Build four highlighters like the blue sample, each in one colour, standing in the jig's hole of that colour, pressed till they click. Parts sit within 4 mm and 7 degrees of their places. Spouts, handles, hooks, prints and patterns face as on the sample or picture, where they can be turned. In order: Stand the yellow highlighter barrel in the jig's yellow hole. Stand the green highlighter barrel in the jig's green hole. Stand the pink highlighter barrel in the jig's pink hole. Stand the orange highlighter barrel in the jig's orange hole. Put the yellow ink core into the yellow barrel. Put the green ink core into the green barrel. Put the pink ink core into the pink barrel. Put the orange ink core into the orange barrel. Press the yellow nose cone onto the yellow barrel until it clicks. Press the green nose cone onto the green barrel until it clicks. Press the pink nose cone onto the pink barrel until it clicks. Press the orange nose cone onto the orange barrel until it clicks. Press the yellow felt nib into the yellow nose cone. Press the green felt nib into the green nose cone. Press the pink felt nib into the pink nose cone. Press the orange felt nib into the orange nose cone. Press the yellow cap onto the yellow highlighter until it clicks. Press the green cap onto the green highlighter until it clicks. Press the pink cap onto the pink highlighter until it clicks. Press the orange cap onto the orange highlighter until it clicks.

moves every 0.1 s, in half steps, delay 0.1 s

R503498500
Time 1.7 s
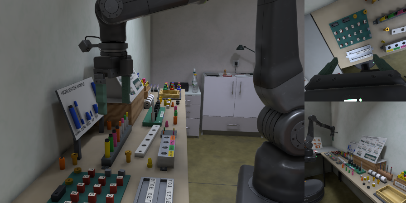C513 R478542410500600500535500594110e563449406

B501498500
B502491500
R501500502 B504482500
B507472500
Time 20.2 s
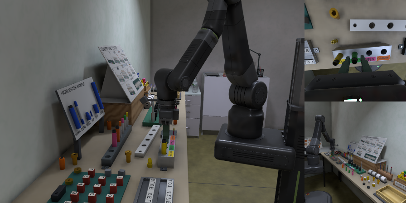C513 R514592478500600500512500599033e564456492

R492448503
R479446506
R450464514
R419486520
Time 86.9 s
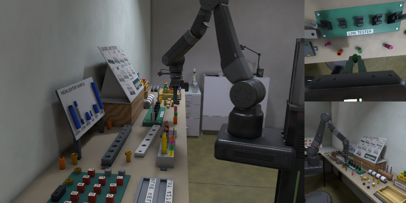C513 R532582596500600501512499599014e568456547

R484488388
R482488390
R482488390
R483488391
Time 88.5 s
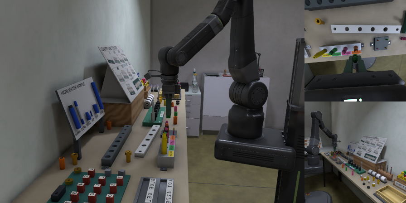C513 R517573499500600501512499599014e582448509

R482498400
R485508413
R490520445
R496528478
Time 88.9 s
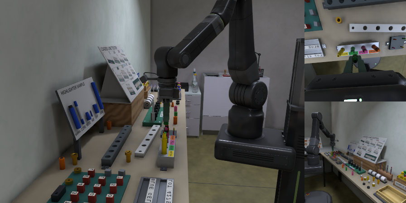C513 R514573478500600501512499599014e577450501

R498520497498500501500
hold
hold
hold
hold
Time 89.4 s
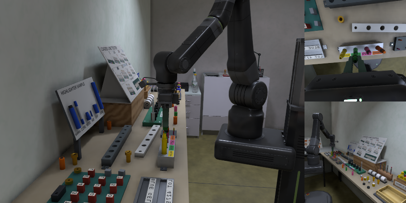C513 R514577477500600500512500599014e574451498

hold
R501500504
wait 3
R501510502
R500522503
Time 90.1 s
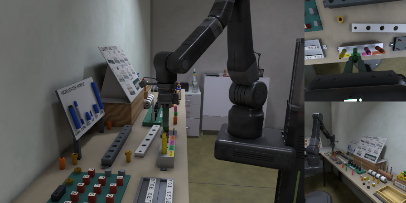C513 R514577477500600500512500599014e574451498

R500526503
R501526502
R501528502
R501528502
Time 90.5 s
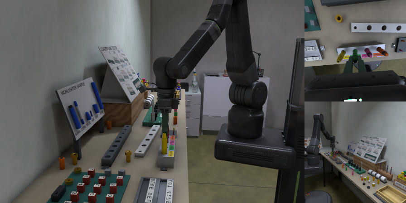C513 R513583478500600500512500599014e570453496

R501526502
R501534502
R501536502
R502532503
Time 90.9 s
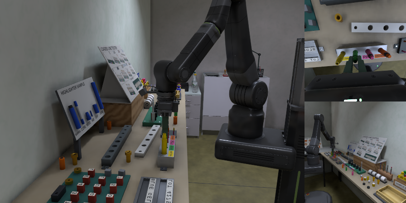C513 R513585477499600500512500599015e568454494

R502518503
R502506503
R501494502
R502484503
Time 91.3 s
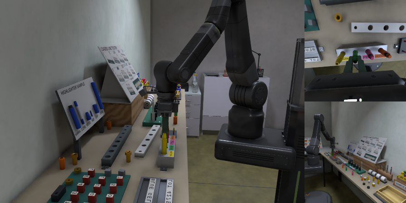C513 R513585477499600500512500599014e569454495

R501482502
hold
R501498502
hold
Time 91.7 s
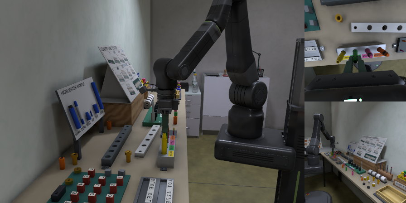C513 R513583478500600500512500599014e570453496

R501500502
R501506502
R501512502500500500517
R501510502
hold
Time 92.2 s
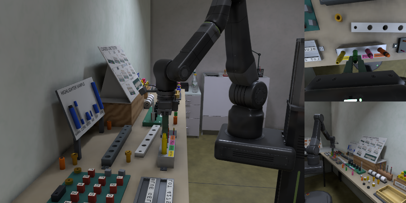C513 R513584478500600500512500599014e569454495

hold
hold
hold
hold
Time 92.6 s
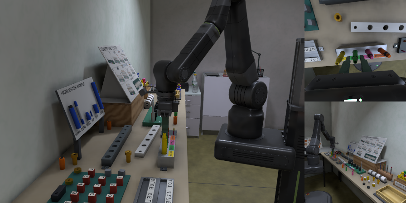C513 R513585478500600500512500599031e569454495

hold
R501482502
R501462504
R501444512
R503440523
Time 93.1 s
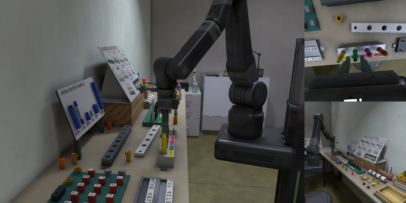C513 R513581478500600500512500599031e571452497

R506464553
R508496582
R508516598
R506522602
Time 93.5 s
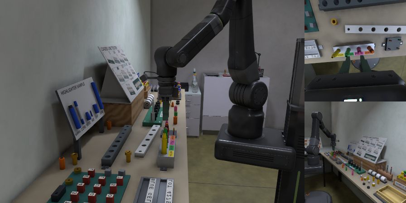C513 R514573489500600500512500599031e578449505

R506524602
R509526602
R509526602
R507524603
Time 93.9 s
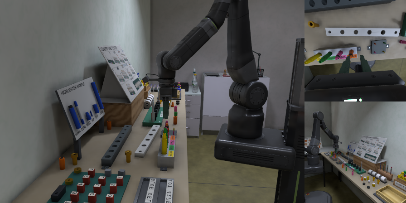C513 R516579511500600500512500599031e576449511

R508524605
R507526603
R507526603
R507524603
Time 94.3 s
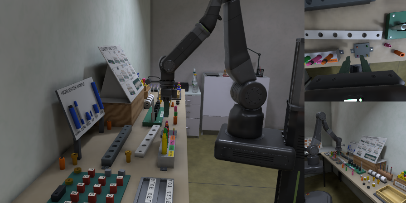C513 R518585536500600499512501599031e568451520

R509524602
R508524601
R507524596
R505526585
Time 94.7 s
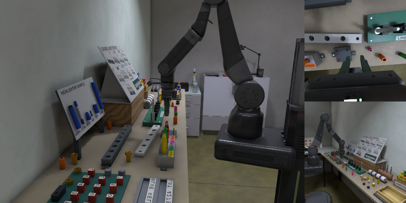C513 R519589556500600499512501599031e563454528

R503528556
R503528526
R502516509
R501504502
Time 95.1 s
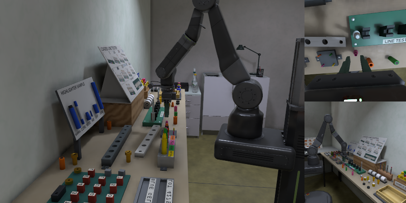C513 R520596569500600500512500599031e556458537

hold
R502500499
hold
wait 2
R502500496
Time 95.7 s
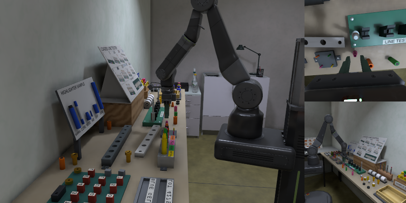C513 R520596569500600500512500599031e556458537

hold
R502498499
hold
hold
R503520500
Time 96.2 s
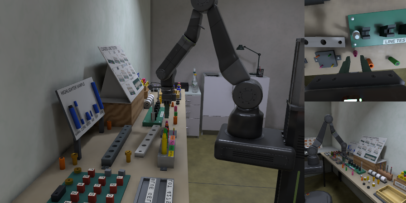C513 R520596569500600500512500599031e556458537

R503540500
R503546500
R502540499
R502524499
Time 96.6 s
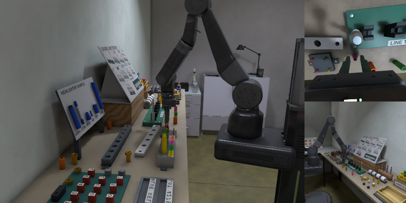C513 R520604569500600500512500599031e550462539

hold
hold
R502498499500500500469
hold
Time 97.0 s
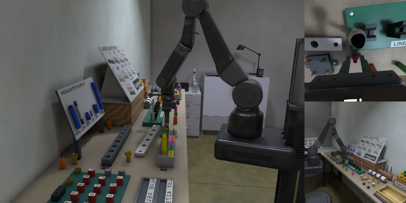C513 R520606569500600500512500599031e547464540

hold
hold
hold
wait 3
R502480499
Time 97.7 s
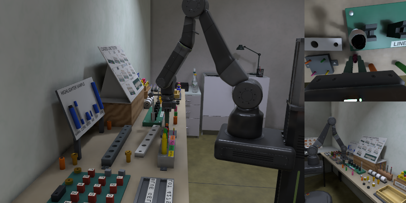C513 R520606569500600500512500599014e547464540

R502458499
R501432494
R500414484
R500416457
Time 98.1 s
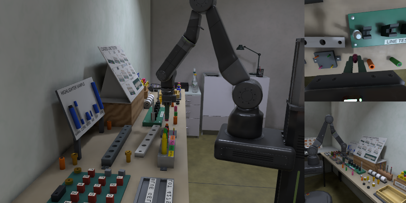C513 R520595568500600500512500599014e554459537

R496432430
R495454410
R496472397
R495480392
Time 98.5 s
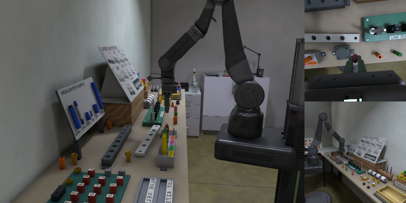C513 R519582552500600501512499599014e569451526

R493482394
R493482394
R496482394
R496480394
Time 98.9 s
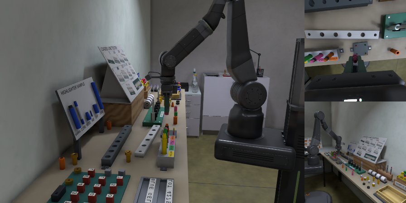C513 R518578528500600501512499599014e576449517

R493482394
R493482394
R492482395
R493490404
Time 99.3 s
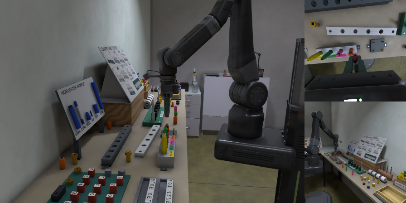C513 R516574505500600501512499599014e580448511

R494504418
R496518450
R500528480
R499520496
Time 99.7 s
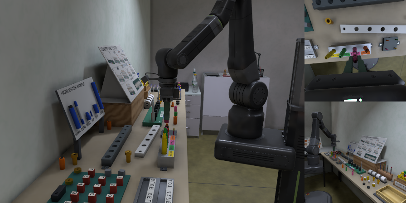C513 R515576490500600500512499599014e577450504

hold
hold
R501500502
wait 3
R501500504
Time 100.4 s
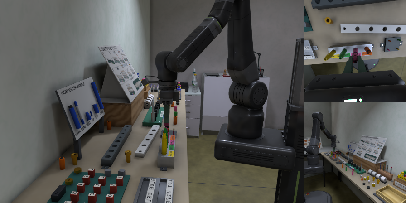C513 R515577490500600500512500599014e576450504

hold
hold
hold
R503510500
R503522500
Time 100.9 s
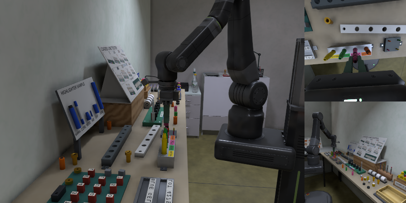C513 R515577490500600500512500599014e576450504

R501526502
R501526502
R501528502
R501528502
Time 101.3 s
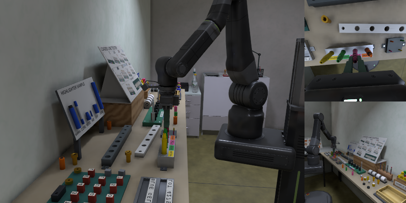C513 R515583490500600500512500599014e572452502

R501526502
R502536503
R502536503
R504532502
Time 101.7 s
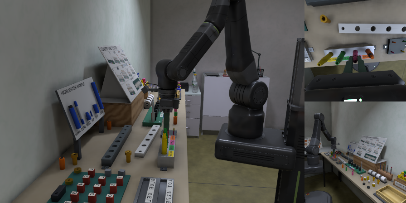C513 R515585490499600500512500599015e569452500

R504520502
R502506503
R502494503
R504484502
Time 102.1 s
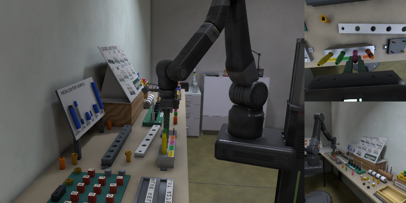C513 R515585490499600500512500599014e570452501

R504484502
hold
hold
hold
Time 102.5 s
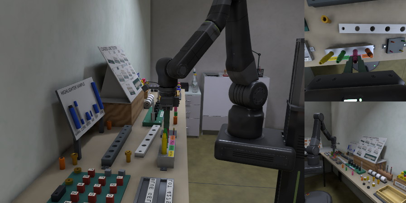C513 R515583490499600500512500599014e572452502

R501506502
R501512502500500500518
hold
R503502500
hold
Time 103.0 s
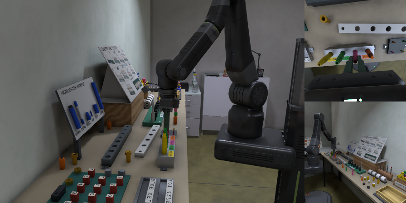C513 R515585490499600500512500599014e570452501

R501500502
hold
R501500502
hold
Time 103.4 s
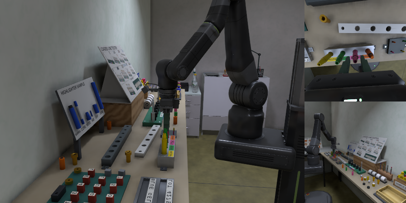C513 R515585490499600500512500599032e570452501

hold
R501480502
R501458504
R503440513
R505436529
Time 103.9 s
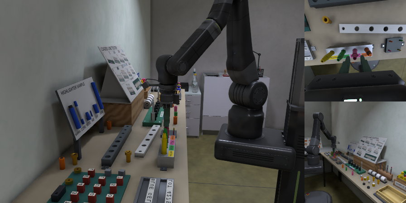C513 R515579491499600500512500599032e574451503

R507460561
R510492591
R511508605
R514512609
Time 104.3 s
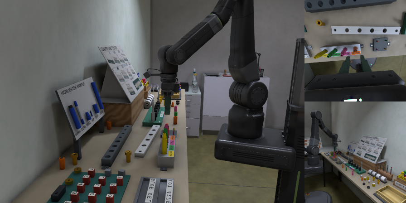C513 R517572506499600500512501599032e582448510

R514514609
R512514610
R513514611
R513514611
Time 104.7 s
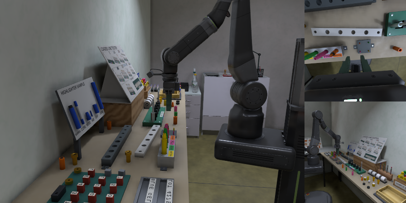C513 R520575530499600499512501599032e581448516

R512514610
R512514610
R512514610
R511514611
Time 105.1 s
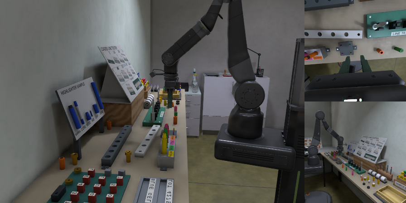C513 R523578554499600499512501599032e576449523

R511514611
R513514611
R513514611
R512514610
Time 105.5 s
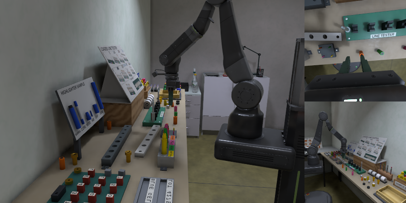C513 R525581578499600499512501599032e570452535

R512512610
R512512610
R512514610
R514514609
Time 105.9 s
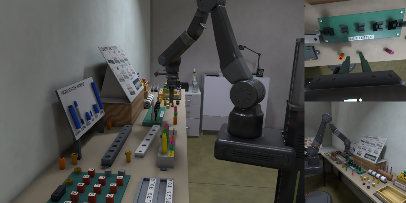C513 R528584602499600499512501599032e565457549

R513512607
R513512607
R513512607
R514512606
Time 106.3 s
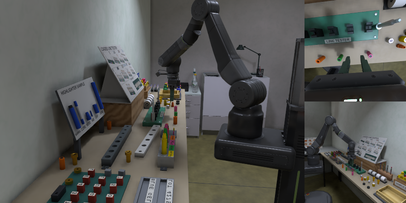C513 R531587627499600499512501599032e562465564

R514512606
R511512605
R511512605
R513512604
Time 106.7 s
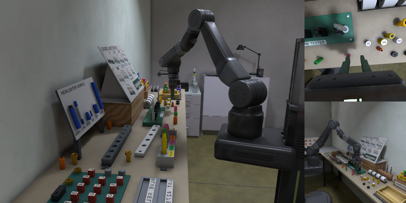C513 R533590651499600499512501599032e561475579

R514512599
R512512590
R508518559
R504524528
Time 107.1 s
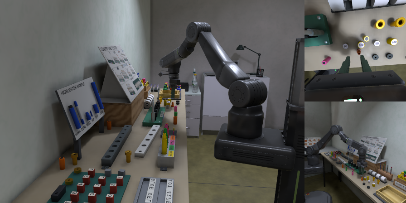C513 R536593672499600499512501599032e560489593

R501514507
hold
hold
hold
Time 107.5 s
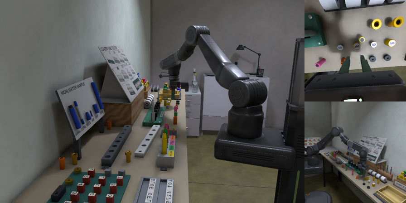C513 R536596674499600500512500599032e560493596

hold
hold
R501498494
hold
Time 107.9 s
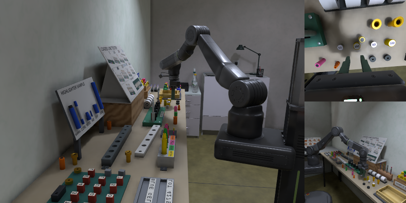C513 R536596674499600500512500599032e560493596

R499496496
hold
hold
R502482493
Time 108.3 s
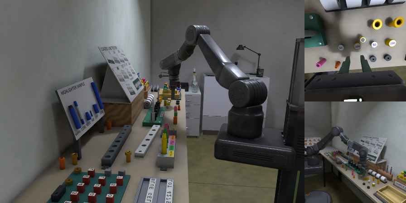C513 R536596674499600500512500599032e560492596

R508466484
R520470457
R529486429
R533500416
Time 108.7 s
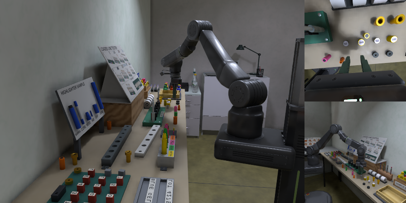C513 R539591667499600500512500599032e562487592

R533512419
R523520444
R512522473
R504516489
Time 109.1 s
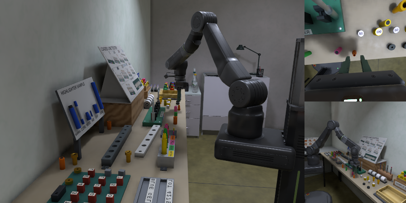C513 R544595653499600500512500599032e565477584

hold
hold
R502496499502500499500
hold
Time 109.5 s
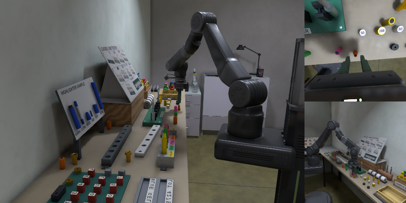C513 R544596653500600500512500599032e565478585

R500498497500500500500
R500502497
R502520499
R502536499
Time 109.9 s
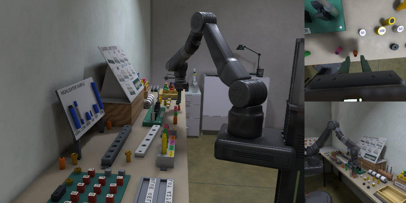C513 R544597653500600500512500599032e564478584

R502544499
R502540496
R502522496
hold
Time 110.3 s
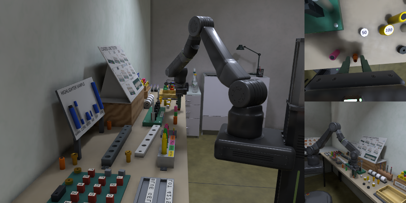C513 R544606653500600500512500599032e562482588

hold
R500498497500500500469
hold
hold
hold
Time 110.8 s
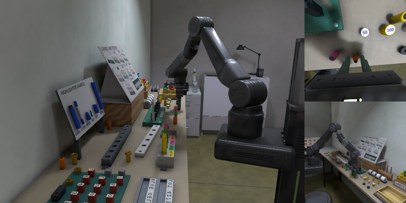C513 R544606652500600500512500599024e562483589

hold
hold
R502498499
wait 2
R500480497
R500458497
R501432494
